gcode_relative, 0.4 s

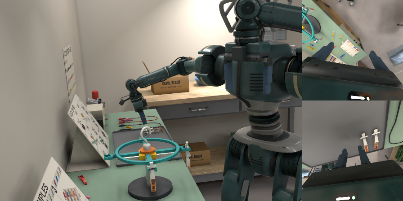R 135 -635 936, -19 16 -97, -61 -80 -1, 34. L 433 238 1272, 0 0 -100, 0 100 0, 110. Base. Camera 1218 805 1476, -60 -76 -23, -77 63 -7

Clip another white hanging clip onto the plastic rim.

T1 G91 G1 X-23.5 Y-31.8 Z-39.0 A0.9 B0.7 C5.1 S33.7
